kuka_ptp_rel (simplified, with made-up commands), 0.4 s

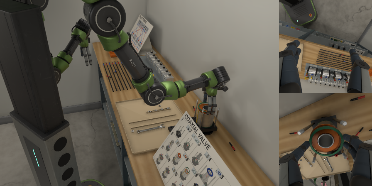R joints 32 22 75 38 -84 109, 579 -453 1021, 0 0 -100, -77 -64 0, 86, tips 0 -50 145, 12 52 146, -12 54 147. L joints 7 -6 131 -34 -99 -135, 414 320 1137, 0 0 -100, 42 91 0, 126, tips 0 75 145, 12 -74 147, -12 -74 147. Torso joints 831. Base. Camera -461 -785 1780, 66 51 -55, 61 -79 1

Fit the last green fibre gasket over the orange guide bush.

R: PTP_REL {A1 -0.01, A2 0.49, A3 -0.93, A4 0.03, A5 0.35, A6 -0.26}
R: GRIP(71.4)
